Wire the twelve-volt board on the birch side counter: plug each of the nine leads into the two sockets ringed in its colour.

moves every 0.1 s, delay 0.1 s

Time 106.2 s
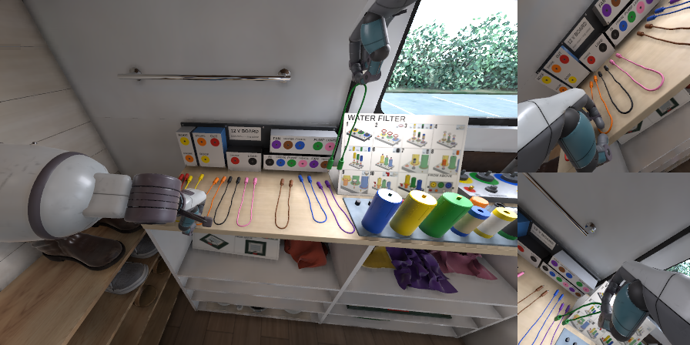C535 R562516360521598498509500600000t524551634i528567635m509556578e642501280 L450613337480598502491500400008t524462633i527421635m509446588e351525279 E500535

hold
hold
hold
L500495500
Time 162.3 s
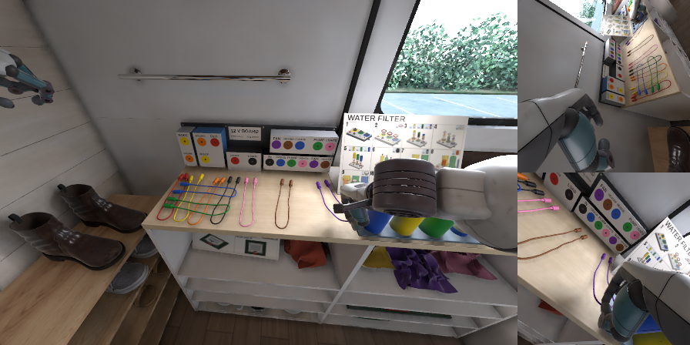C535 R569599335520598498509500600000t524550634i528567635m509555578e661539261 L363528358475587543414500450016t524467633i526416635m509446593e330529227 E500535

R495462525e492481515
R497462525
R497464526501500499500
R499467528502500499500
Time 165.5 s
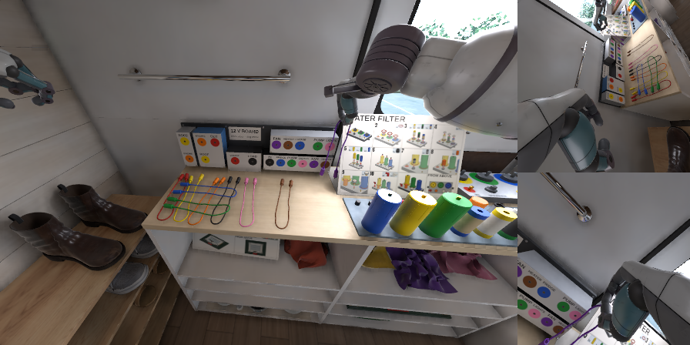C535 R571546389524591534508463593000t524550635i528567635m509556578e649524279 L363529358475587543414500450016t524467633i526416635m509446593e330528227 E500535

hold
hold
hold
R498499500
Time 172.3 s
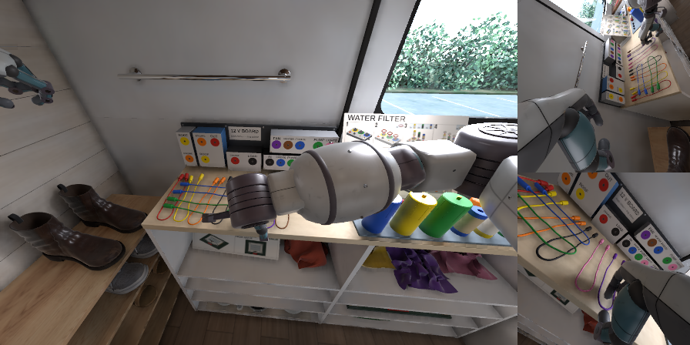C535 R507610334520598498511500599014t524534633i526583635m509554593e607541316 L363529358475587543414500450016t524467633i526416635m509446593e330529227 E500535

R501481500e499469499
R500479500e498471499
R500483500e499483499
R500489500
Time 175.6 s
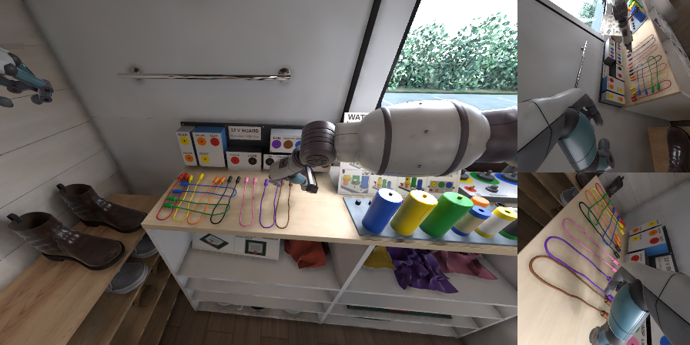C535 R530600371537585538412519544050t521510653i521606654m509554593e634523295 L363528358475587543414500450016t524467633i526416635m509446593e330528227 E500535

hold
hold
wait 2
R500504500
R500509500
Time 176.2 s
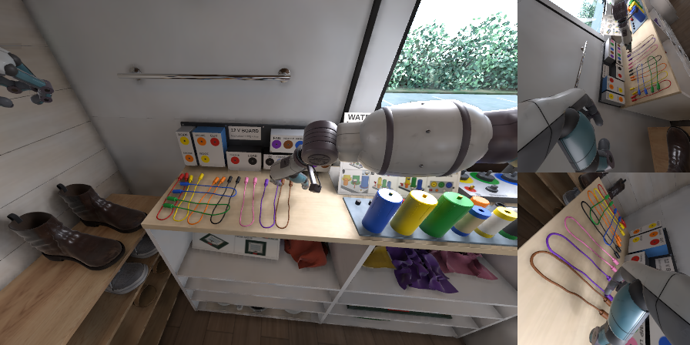C535 R530600372537584540411519542050t521510653i521606654m509554593e635523295 L363528358475587543414500450016t524467633i526416635m509446593e330528227 E500535

R501512500
R501512500
R501510500
R500508500
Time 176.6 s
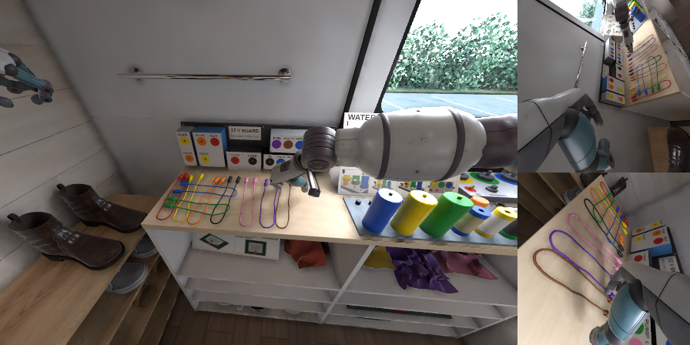C535 R531605372537584540411519542050t521510653i521606654m509554593e635526295 L363528358475587543414500450016t524467633i526416635m509446593e330528227 E500535

R498505506
R497503512
R498503518i501502501e492498507
R499503520i501503501e490497508
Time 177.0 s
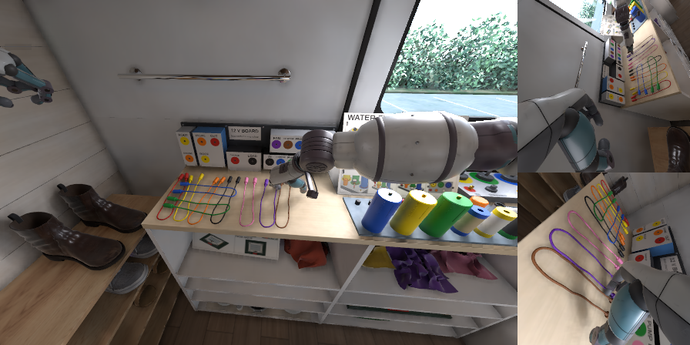C535 R530606375536584540411518542049t521510653i521604654m509554593e633527297 L363528358475587543414500450016t524467633i526416635m509446593e330528228 E500535

R501503520i501504501e493498506
R502502519e493500506
R503495514i500505500e496497503
R502488506i500504500e497492501
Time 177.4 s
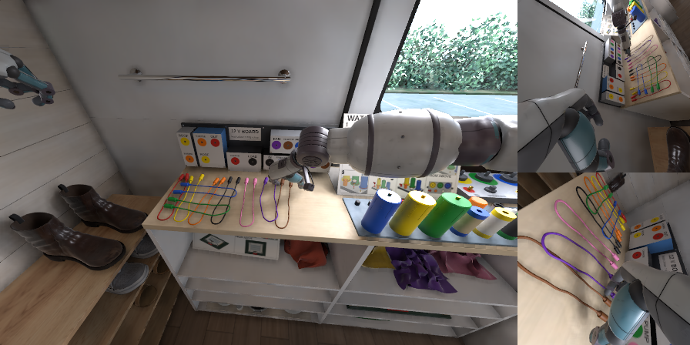C535 R530606383536584540411518542050t521510653i521605655m509554593e631527300 L363529359475587543414500450016t524467633i526416635m509446593e330529228 E500535

R500484501i500502499
R500486498i500499500
R500492499i500498500
hold
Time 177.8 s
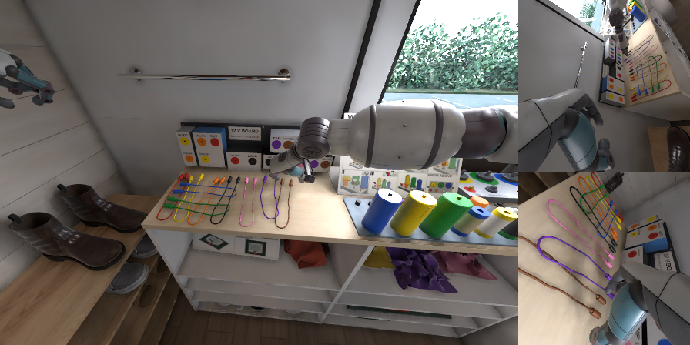C535 R530601383536584540411519542051t521510653i521608655m509554593e631524299 L363529358475587543414500450016t524467633i526416635m509446593e330529227 E500535

hold
hold
hold
hold
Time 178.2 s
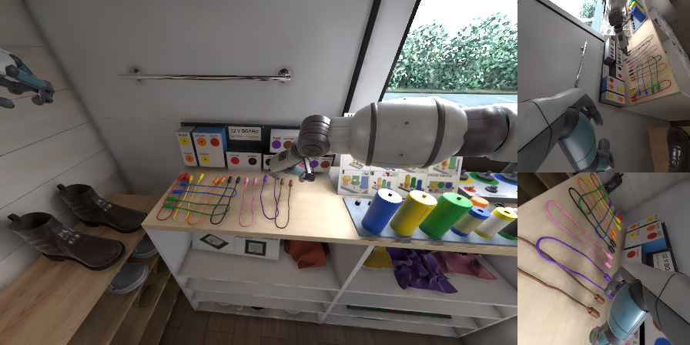C535 R530600383537584540411519542050t521510653i521607655m509554593e631523299 L363529358475587543414500450016t524467633i526416635m509446593e330529227 E500535

R501501501t500502499i500498499
R502501503500499501500t501506494i500494494
R504502505500499502500t502510486i501492489
R505501506501500502500t502511482i502491485
R505502508501500503500t502507486i503491486
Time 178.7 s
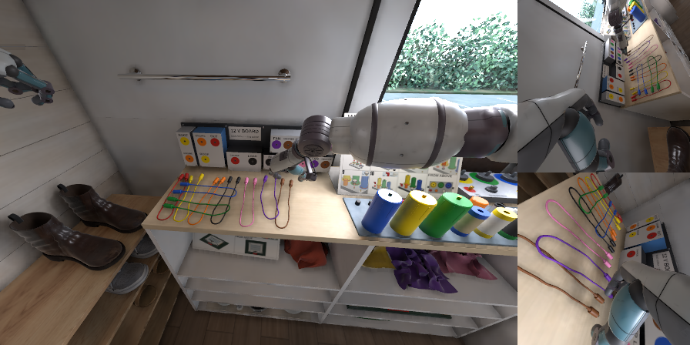C535 R531601384535585540411517541037t523519644i522598646m509554593e632524298 L363529358475587543414500450016t524467633i526416635m509446593e330529227 E500535

R506503510501500504500t501507493i502491492
R508504512501500504500t500507498i501491497
R509505514501500504500t500507499i501494499
R510504514501500505500t500507500i501495500
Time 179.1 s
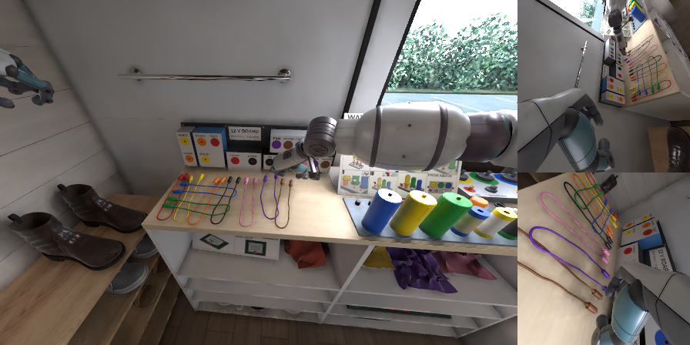C535 R534602388531586541410512542022t524528634i525586636m509554593e634527296 L363529358475587543414500450016t524467633i526416635m509446593e330529227 E500535

R510504514501500505500t500501499i501494497m500500498
R509503513502500505500t500497500i500499500m500501500e506504495
R507504512502500504500t500499500i500500501
R506503510501500503500t500503500i500501501m500500501
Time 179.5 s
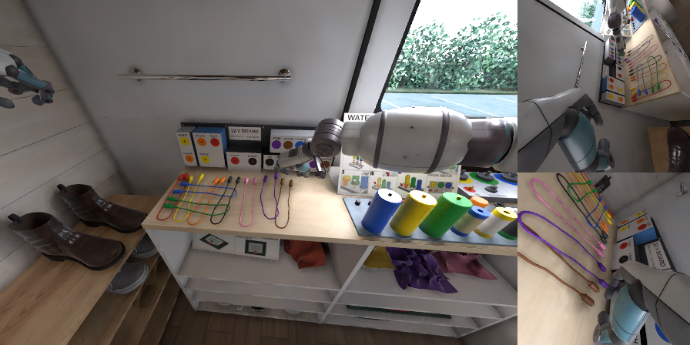C535 R537604394525587543409506542018t524530633i526582634m509555592e636529295 L363529358475587543414500450016t524467633i526416635m509446593e330529227 E500535

R505503508500500503500
R505501507501500502500t501509497i502490496m500499498
R505501506501500502500t500501500i499500500m500499500
R503501504i499502501m500500501
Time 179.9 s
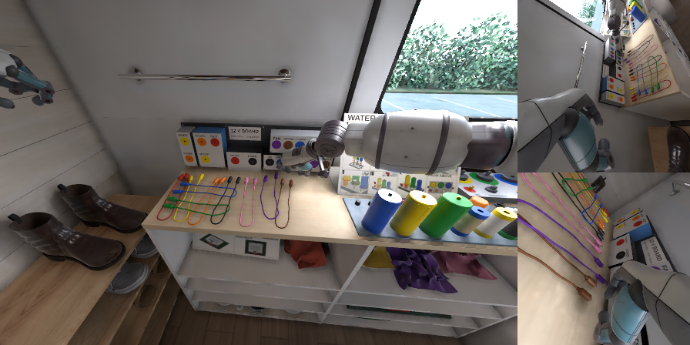C535 R539605397522587543409502542012t524535633i526580634m509554593e637531294 L363529358475587543414500450016t524467633i526416635m509446593e330529227 E500535

R502501503m500500501
R501501503500500501500
R501501503
hold
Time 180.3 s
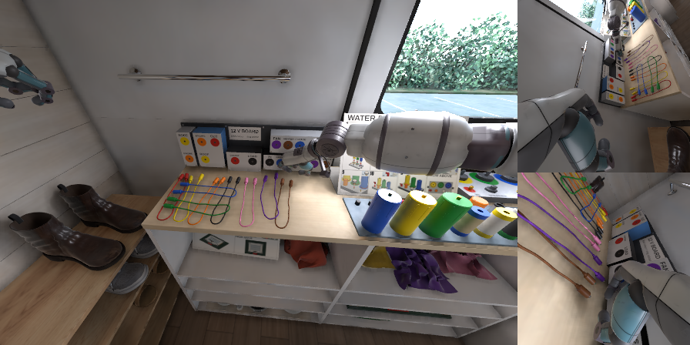C535 R540605399520588544409500542014t524534633i526582635m509554593e637532294 L363529358475587543414500450016t524467633i526416635m509446593e330529227 E500535

hold
hold
R500507501501499501500
R500514501
R500518501
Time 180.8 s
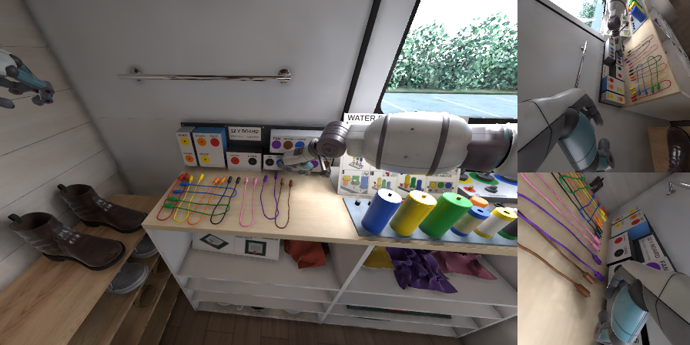C535 R540606399520587544409500541014t524534633i526582635m509554593e637532294 L363529358475587543414500450016t524467633i526416635m509446593e330529227 E500535

R499515500
R496511494
R494505488e502501498
R493502484e503499497
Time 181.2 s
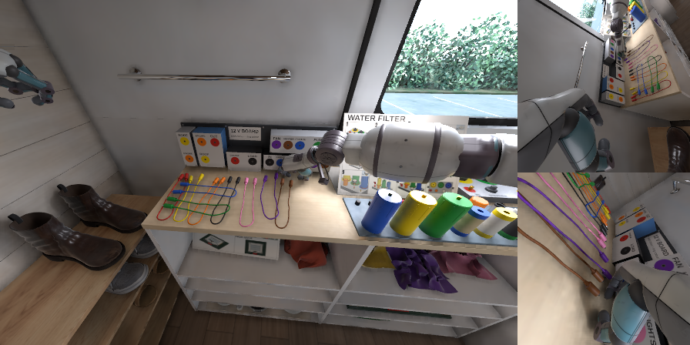C535 R540612399519587545409499541014t524534633i526582635m509554593e637536294 L363529358475587543414500450016t524467633i526416635m509446593e330529227 E500535

R493502483e503500497
R493502483e503502497
R493502484e503502497
R493502483e503502497
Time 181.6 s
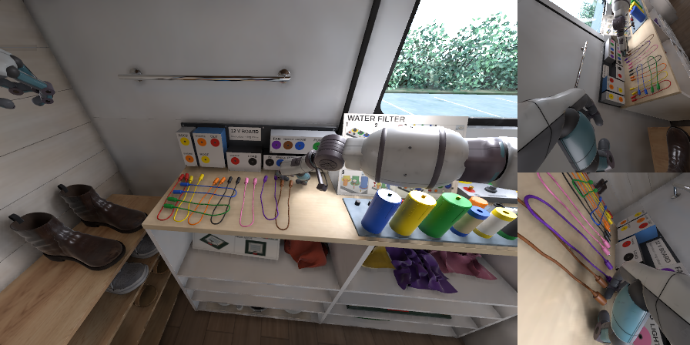C535 R537612393519587545409499541014t524534633i526582635m509554593e638536293 L363529358475587543414500450016t524467633i526416635m509446593e330529227 E500535

R492502483i500501501e502502498
R493502483500500500500e503502497
R493502484
hold
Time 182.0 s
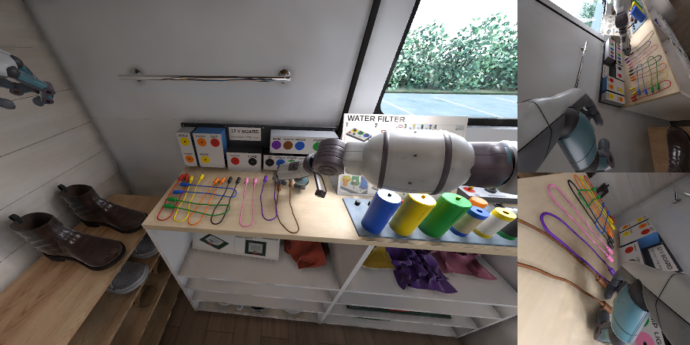C535 R534612386519587545409499541014t524534633i526582635m509554593e640537292 L363529359475587543414500450016t524467633i526416635m509446593e330529227 E500535

R499502498
R502502504
R504501507
R504501506
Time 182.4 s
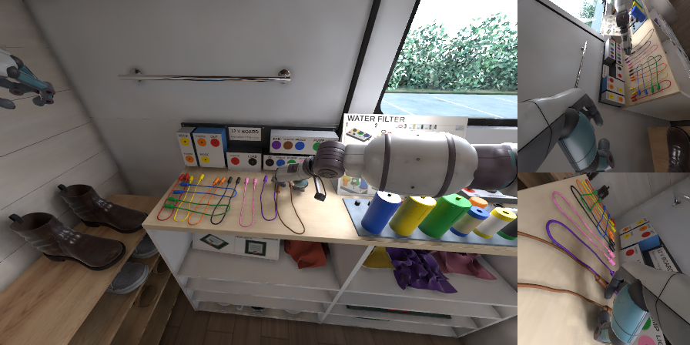C535 R533612385519587545409498541014t524534633i526582635m509554593e640537292 L363529359475587543414500450016t524467633i526416635m509446593e330529227 E500535

hold
hold
hold
hold
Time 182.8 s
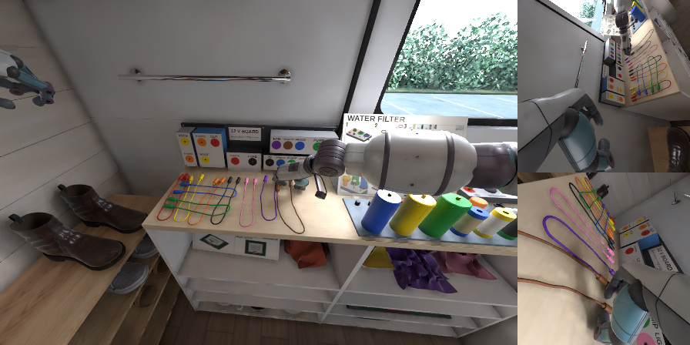C535 R534612386519587545409499541014t524534633i526582635m509554593e640537292 L363529359475587543414500450016t524467633i526416635m509446593e330529227 E500535

R500502501498499500500
R501503502495497501500
R502504502491495503500
R503505503488494504500
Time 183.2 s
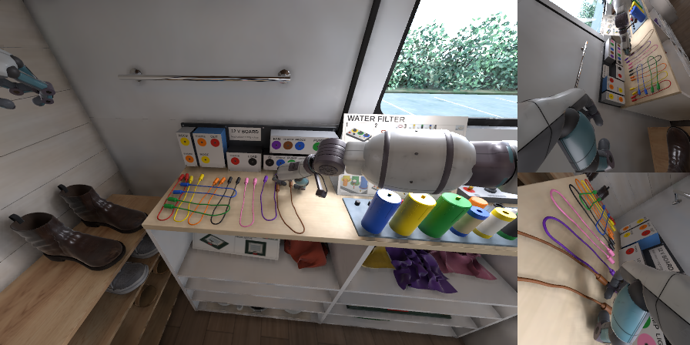C535 R533612386517589542408499538014t524534633i526582635m509554593e639535292 L363529359475587543414500450016t524467633i526416635m509446593e330529228 E500535

R503506504485493504500
R502507504485493504500
R502507503487494503500
R502507502490496502500e493505507
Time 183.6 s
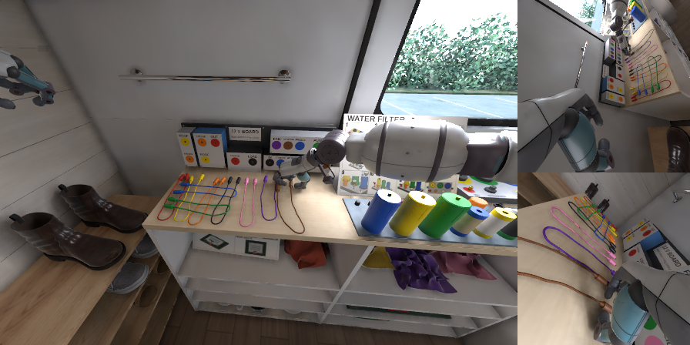C535 R534613387507596526405499530014t524534633i526582634m509554593e637536295 L363529359475587543414500450016t524467633i526416635m509446593e330529228 E500535

R502507501493497501500i499501502
R502507500496498500500
R501507500498499500500
Rt500502500i500500502
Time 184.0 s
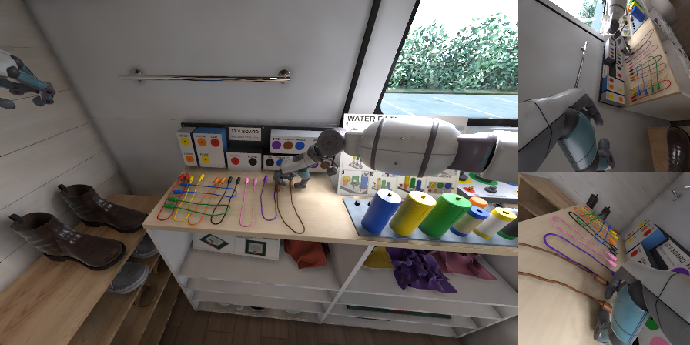C535 R534613387504598518403499526014t524534633i526582634m509554593e636537296 L363529359475587543414500450016t524467633i526416635m509446593e330529228 E500535

Rt500505500i500496501
hold
hold
Ri500497501
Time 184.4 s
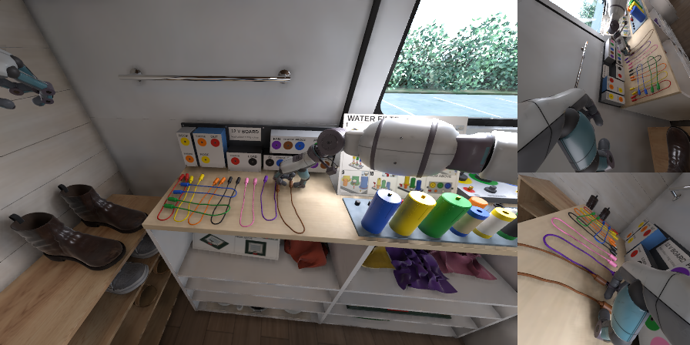C535 R533613387503598518404499526009t524538633i526580634m509554593e636537296 L363529359475587543414500450016t524467633i526416635m509446593e330529228 E500535

Ri500497501
Rt500501500
Rt500502501i500497502
Rt500503501i500497502
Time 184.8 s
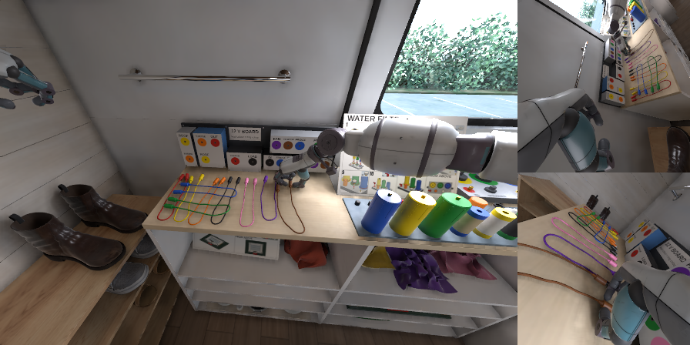C535 R533614387504598518403499526006t524540633i527577634m509554593e635537296 L363529359475587543414500450016t524467633i526416635m509446593e330529228 E500535

hold
Rt500503500i500497501
Rt500499500i500496501
Ri500501501
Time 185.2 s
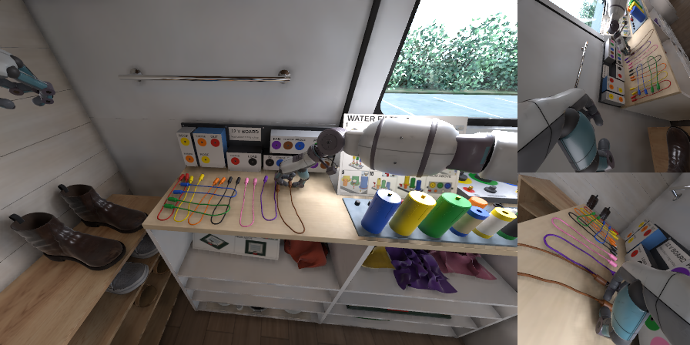C535 R534613387504598517403499526002t524542633i527574634m509554593e635537296 L363529359475587543414500450016t524467633i526416635m509446593e330529228 E500535

Rt501501499i500499500m500500498
Rt501505498i500498499m500499496
hold
Ri501497500m500500496
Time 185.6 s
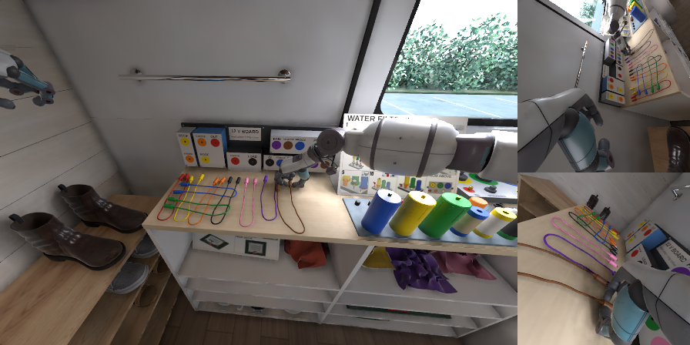C535 R534614387504598517403499526001t524542632i527574633m509554591e635537296 L363529359475587543414500450016t524467633i526416635m509446593e330529228 E500535

Ri500497500m500500496
Rm500500496
Rm500500496
Rm500500496
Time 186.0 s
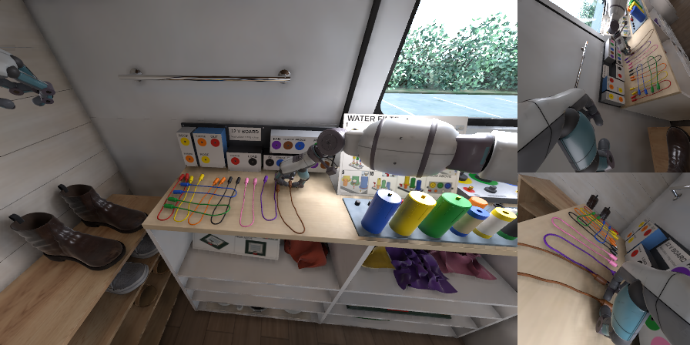C535 R534614387504598518403499526000t524543632i527574633m509553585e635537296 L363529359475587543414500450016t524467633i526416635m509446593e330529228 E500535

R502505499
R502503499m500500497
R502501500499501499500
R501500500500507499500i500496500m500501498
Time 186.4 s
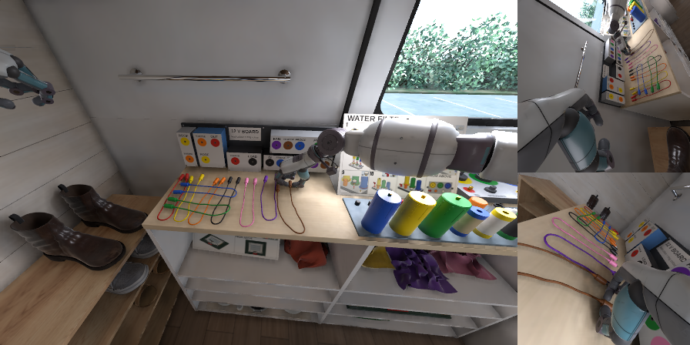C535 R534613386504598517403499526000t524543632i527574634m509553581e636536296 L363529359475587543414500450016t524467633i526416635m509446593e330529227 E500535

R501501500500514500500t500504499m500501498
R501503500500517500500m500502498e500485499
R501506500501517499500
R501506500507512496500t501505498i501496499
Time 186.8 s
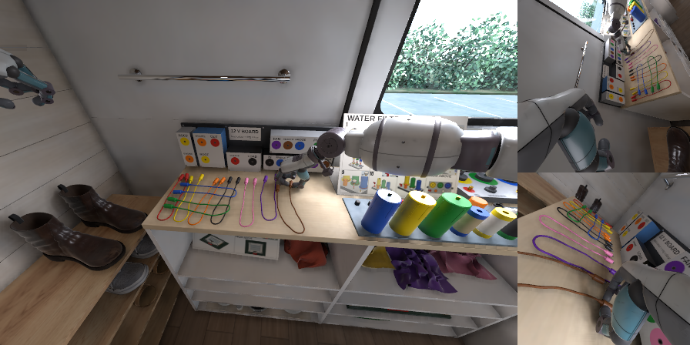C535 R534613386507599516410500543001t524543633i527573634m509555579e636531296 L363528358475587543414500450016t524467633i526416635m509446593e330529228 E500535

R501506500512505493500
R500506500515501491500
R501505500516500490500
R501506500516500490500e502506499
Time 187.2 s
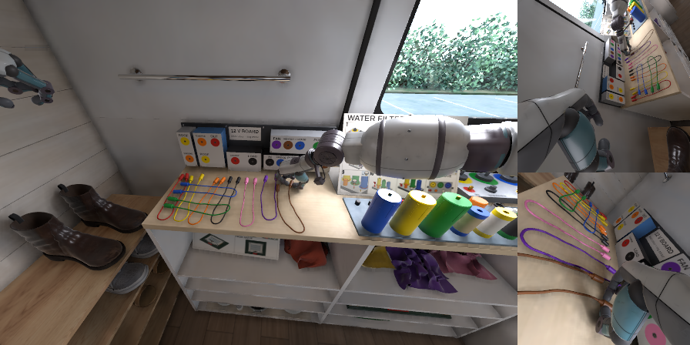C535 R534613387517594531413499550001t524543633i528573633m509556579e636529295 L363528358475587543414500450016t524467633i526416635m509446593e330529228 E500535

R501506500516500490500e501510500
R501506500516500490500e499513502
R501506501517500490500
R501505501517500490500
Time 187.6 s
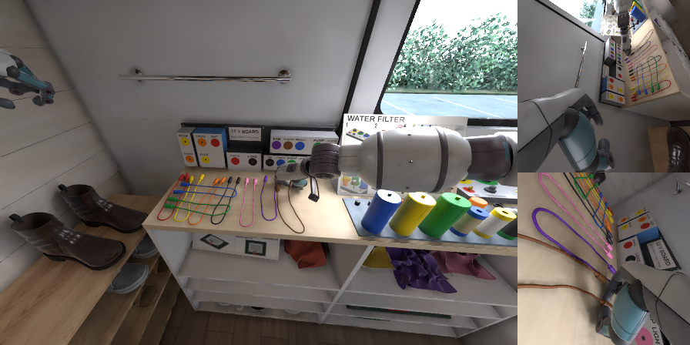C535 R534612387528582550413500550001t524543633i528573633m509556579e637533295 L363529358475587543414500450016t524467633i526416635m509446593e330529228 E500535

R501505501515500491500
R501505501510500494500
hold
hold
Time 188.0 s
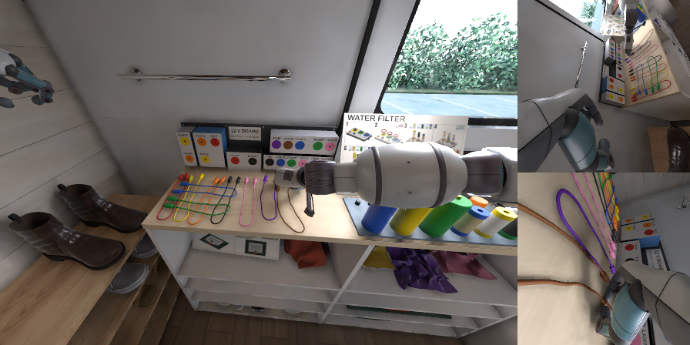C535 R535611387535569563413499549001t524542633i528573633m509556579e637537295 L363528358475587543414500450016t524467633i526416635m509446593e330529228 E500535

hold
R502499502t501510496i501493498m500500502
R502493502t502516493i502487495
R501487502t502518491i502485492m500500501
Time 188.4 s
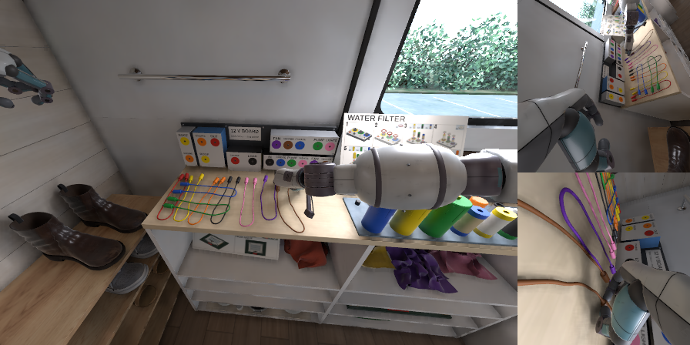C535 R535611387536569563413499549001t524543633i527573634m509556579e637537295 L363528358475587543414500450016t524467633i526416635m509446593e330529228 E500535

R500482501t503516492i503485492m500500499e500487499
R500481500t502512494i502489494m500500498
R499482500t502508497i502492497m500501497
R500483500i500493497m500500499
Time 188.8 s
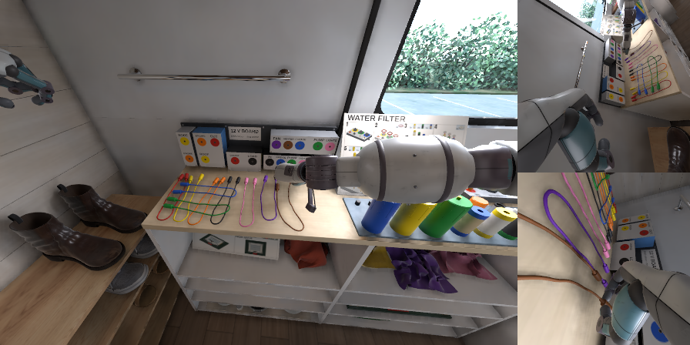C535 R535604387536568564413500550000t524544633i528573635m509556579e637533294 L363529358475587543414500450016t524467633i526416635m509446593e330529227 E500535

R500483501
R500483500
R501483500499500499500e499487499
R507486501496499498500e500482497
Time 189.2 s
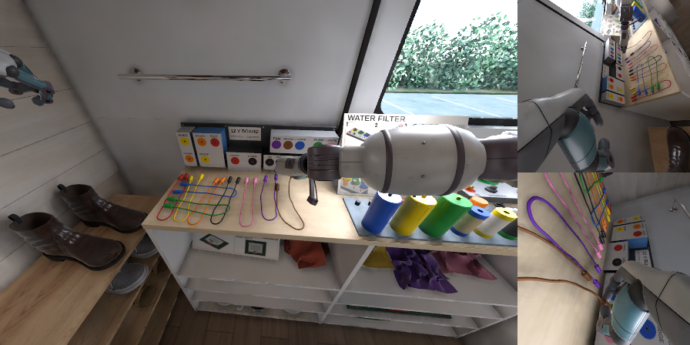C535 R535597387536568564413500550000t524544633i527573635m509556578e638528293 L363529358475587543414500450016t524467633i526416635m509446593e330529227 E500535

R515491504492497496500e502477494 Le500500500
R523497506488495494500t502509496i501492496e502475493 Le500500500
R527502506485494492500t502511495i502490495e499475495
R529504507484494491500t502513494i502488494e497476497
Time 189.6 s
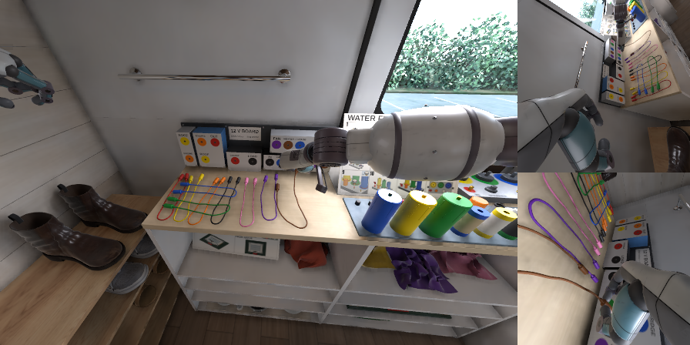C535 R542595389538573557411511544000t524544633i527573635m509556578e638519290 L363529358475587543414500450016t524467633i526416635m509446593e330529228 E500535

R529504507485494491500t503514493i503486492e493477500
R529505506485494490500t503516492i503485491e492481502
R529505506486494489500t503518491i503483490
R529505506486494488500
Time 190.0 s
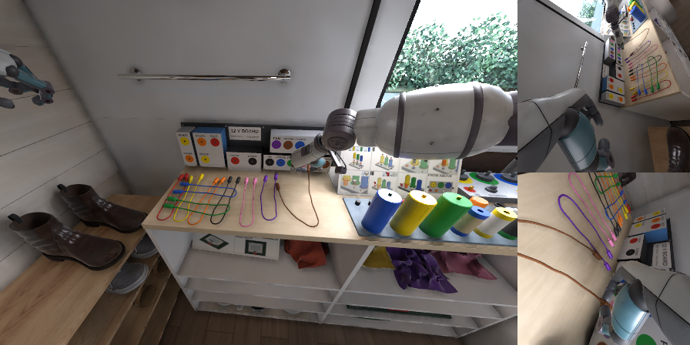C535 R552597390543578547410529533000t524544633i529572635m509556578e637513290 L363529358475587543414500450016t524467633i526416635m509446593e330529227 E500535

R529506506487494487500e490501510
R527506506488494487500t504517491e493510510
R524506505490494487500
R519505503492496489500
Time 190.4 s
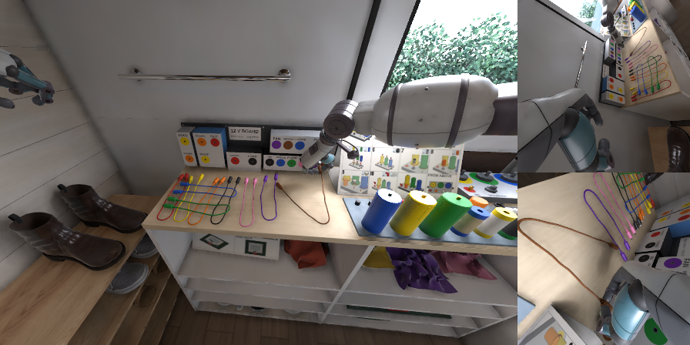C535 R566599392553577536415551516000t523544633i527573635m509556578e633514294 L363529358475587543414500450016t524467633i526416635m509446593e330529227 E500535

R513503502495497492500
R509502502497498494500t504516492i503485491
R508502501498499496500t503512494i502488493m500501499
Rt502507497i501492496
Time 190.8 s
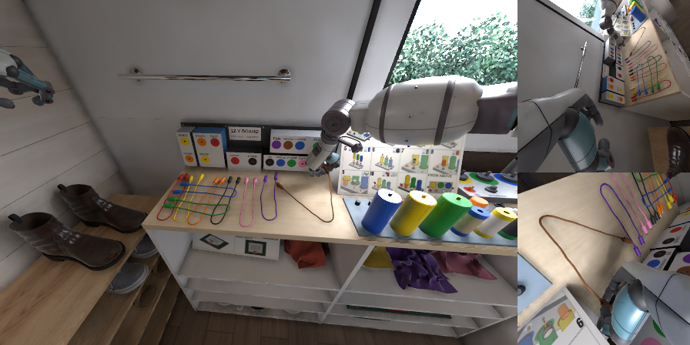C535 R571600393559573534421560509000t524544633i528573635m509556578e631514296 L363529358475587543414500450016t524467633i526416635m509446593e330529227 E500535

R502500500499500499500
Rm500500501
hold
hold
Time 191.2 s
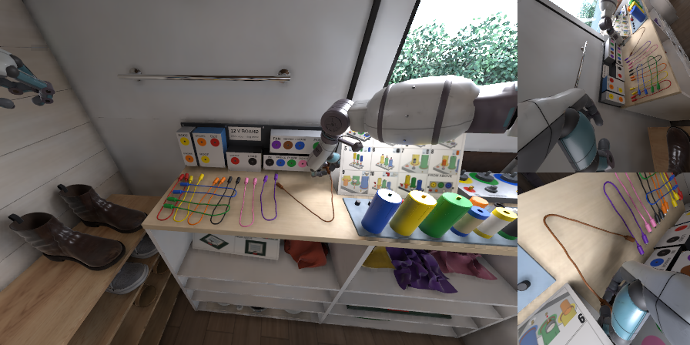C535 R572601393560573533421561508001t524544633i527573635m509557578e631514296 L363529358475587543414500450016t524467633i526416635m509446593e330529227 E500535

R499501505501500500500
R499502509502499500500
R499502511
R500501509501499499500
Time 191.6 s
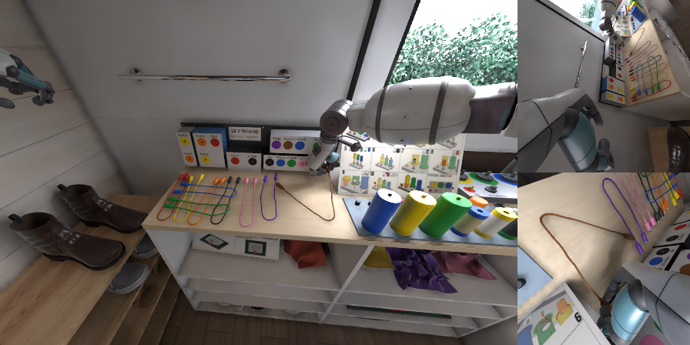C535 R572601396560572534421561508001t524544633i527573635m509557578e630514297 L363529358475587543414500450016t524467633i526416635m509446593e330529227 E500535

R500500507
R500500505501500500500
R500500503
Rt502509496i502491495m500499500
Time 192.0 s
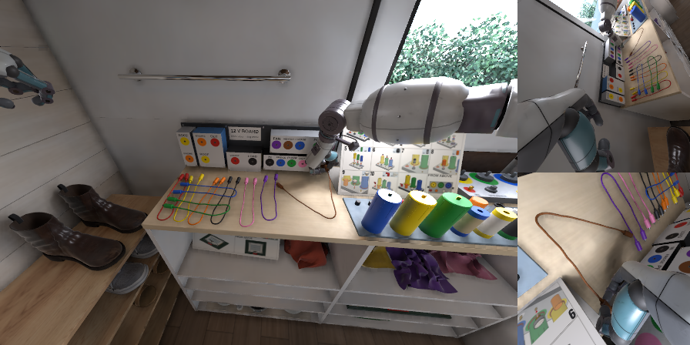C535 R572601398560572535422562509001t525544633i527573635m509557578e628515299 L363529358475587543414500450016t524467633i526416635m509446593e330529228 E500535

Rt502511495i502490494
Rt502512494i502488493
Rt502514493i503486492
Rt502516492i503485491
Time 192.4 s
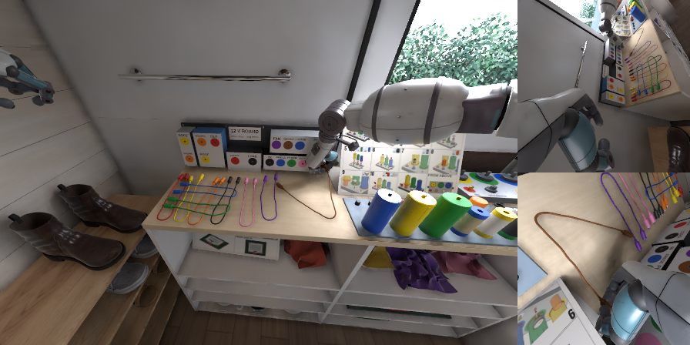C535 R572601398560572535422562509000t525544633i527573635m509556578e628515298 L363529358475587543414500450016t524467633i526416635m509446593e330529227 E500535

Rt502518491i503483490
R501501503t501516492i502485491
R501501505t502515493e497499502
R500501505t502515493e496499503
